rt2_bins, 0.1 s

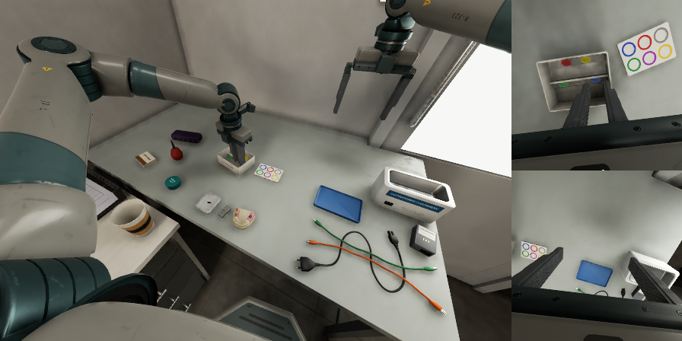R 725 -127 1059, 0 0 -100, 0 -100 0, 128. L 609 251 849, 10 -4 -99, -38 -92 0, 25. Camera 133 26 1318, 67 22 -71, 31 -95 0

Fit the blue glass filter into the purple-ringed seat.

0 128 128 128 128 128 128 0 128 128 123 128 128 128 205
